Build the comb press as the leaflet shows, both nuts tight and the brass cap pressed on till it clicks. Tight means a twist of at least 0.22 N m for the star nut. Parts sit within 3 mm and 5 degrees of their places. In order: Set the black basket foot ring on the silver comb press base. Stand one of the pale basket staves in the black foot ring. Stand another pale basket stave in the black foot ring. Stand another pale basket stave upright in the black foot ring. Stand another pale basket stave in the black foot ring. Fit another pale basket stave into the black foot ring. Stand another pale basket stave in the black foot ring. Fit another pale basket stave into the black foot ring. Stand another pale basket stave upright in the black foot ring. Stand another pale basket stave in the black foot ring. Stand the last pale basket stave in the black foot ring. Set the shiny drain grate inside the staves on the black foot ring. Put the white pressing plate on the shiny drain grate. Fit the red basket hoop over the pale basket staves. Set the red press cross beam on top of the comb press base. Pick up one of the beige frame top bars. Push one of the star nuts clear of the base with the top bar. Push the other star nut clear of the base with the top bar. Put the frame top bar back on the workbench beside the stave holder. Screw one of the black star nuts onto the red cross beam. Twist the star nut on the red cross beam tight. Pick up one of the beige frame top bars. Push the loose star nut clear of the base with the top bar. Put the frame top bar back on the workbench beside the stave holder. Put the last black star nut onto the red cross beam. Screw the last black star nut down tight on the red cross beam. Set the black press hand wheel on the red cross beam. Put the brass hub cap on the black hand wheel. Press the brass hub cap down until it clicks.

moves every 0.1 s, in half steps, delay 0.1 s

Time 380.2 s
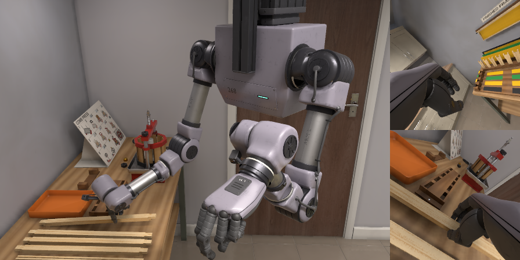C521 R420689515500600499508501600019t515530624i522564625m505564625r488543556l472540551e488619525 L509597364482595476572529563022t515472624i522434626m505435625r489460566l473463560e566619432

R500528500
R502516501
R500506500
hold
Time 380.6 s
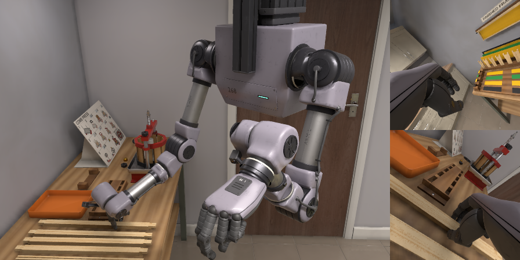C521 R419695515500600499508501600019t515530624i522564625m505564625r488543556l472540551e486618522 L509597364483595476572529563022t515472624i522434626m505435625r489460566l473463560e566619432

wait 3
R502500501
R503498502498502499500
hold
hold
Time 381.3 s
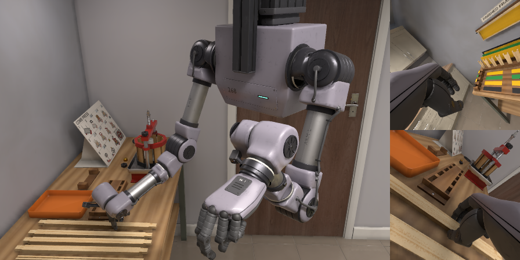C521 R420695515500600499509501600019t515530624i522564625m505564625r488543556l472540551e486619523 L509597364483595476572529563022t515472624i522434626m505435625r489460566l473463560e566619432

Rt505529489i499485496
hold
Rt502515496i499492498m500492497
Rt499500500i500500499m500499500
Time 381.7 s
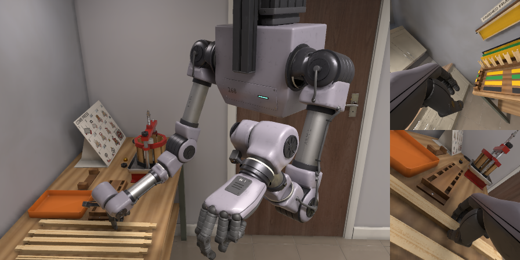C521 R420695515500600498509502600019t515530624i522564625m505564625r488543556l472540551e487619523 L509597364483595476572529563022t515472624i522434626m505435625r489460566l473463560e566619432

R500498500i500501499m500501500
Rt500500499
Rt500500499i500501500m500501499
Ri500501500m500501499
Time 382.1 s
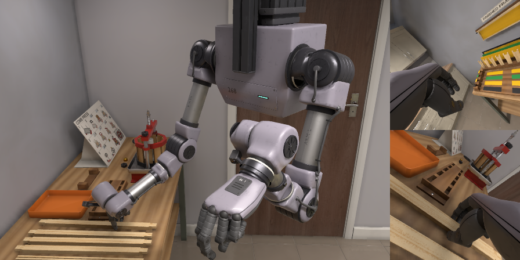C521 R420695515500600498509502600023t514528624i522565625m505565625r488543556l472540551e487619523 L509597364483595476572529563022t515472624i522434626m505435625r489460566l473463560e566619432

Rt500496500i500505500m500505500
Rt500494500i501506500r500498505l500499504
R500496500t501496501i500504501r500499505
R500488500r500499505l500499504
